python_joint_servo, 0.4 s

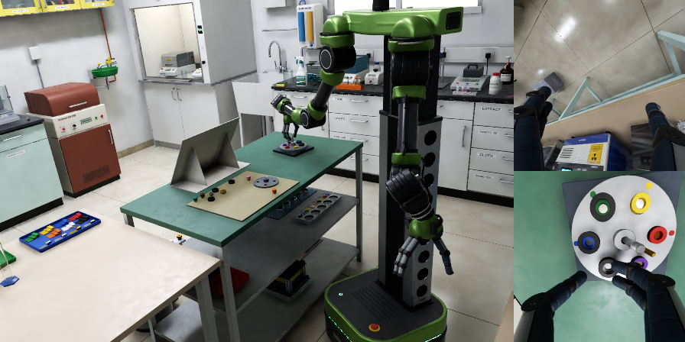R joints 87 30 69 -40 -85 -109, 32 -811 69, -4 -2 -100, 94 34 -4, 34, tips 0 -26 145, 12 25 146, -12 25 147. L joints 48 14 103 -37 -113 -69, 372 634 127, 25 28 -93, -95 23 -19, 126, tips 0 75 145, 12 -74 147, -12 -74 147. Torso joints 657. Base. Camera 1110 1389 848, -33 -87 -37, -92 39 -9
right.servo_j([1.524, 0.519, 1.212, -0.703, -1.490, -1.895])
right.gripper.move(0.034)
right.move_thumb(0.000, -0.026, 0.145)
right.move_index(0.012, 0.025, 0.146)
right.move_middle(-0.012, 0.025, 0.147)
left.servo_j([0.838, 0.249, 1.794, -0.645, -1.969, -1.209])
left.gripper.move(0.126)
left.move_thumb(0.000, 0.075, 0.145)
left.move_index(0.012, -0.074, 0.147)
left.move_middle(-0.012, -0.074, 0.147)
torso.move(0.657)
base.move(0.000, 0.000, 0.000)

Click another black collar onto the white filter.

right.servo_j([1.539, 0.525, 1.158, -0.713, -1.440, -1.873])
right.move_index(0.012, 0.024, 0.146)
